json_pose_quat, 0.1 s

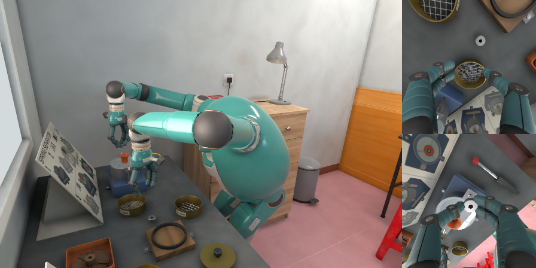R 513 -93 947, 0 0 -100, -70 -71 0, 16, tips 0 -16 145, 12 16 146, -12 18 147. L 443 202 886, -1 -1 -100, 69 73 -1, 51, tips 0 35 145, 12 -33 146, -12 -33 147. Base. Camera 500 985 1348, -30 -90 -33, -95 31 2
{"right": {"position": [0.513, -0.093, 0.947], "rotation": [0.000, -0.925, 0.381, 0.001], "gripper": 0.016, "thumb": [0.000, -0.016, 0.145], "index": [0.012, 0.016, 0.146], "middle": [-0.012, 0.018, 0.147]}, "left": {"position": [0.443, 0.202, 0.886], "rotation": [0.003, -0.369, -0.929, 0.007], "gripper": 0.051, "thumb": [0.000, 0.035, 0.145], "index": [0.012, -0.033, 0.146], "middle": [-0.012, -0.033, 0.147]}, "base": [0.000, 0.000, 0.000]}

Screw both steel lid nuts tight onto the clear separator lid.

{"right": {"position": [0.513, -0.094, 0.947], "rotation": [0.001, -0.924, 0.383, 0.000], "gripper": 0.001, "thumb": [0.000, 0.009, 0.131], "index": [0.012, -0.004, 0.138], "middle": [-0.012, -0.007, 0.136]}, "left": {"position": [0.431, 0.242, 0.863], "rotation": [0.001, -0.312, -0.950, 0.003], "gripper": 0.050, "thumb": [0.000, 0.034, 0.145]}}
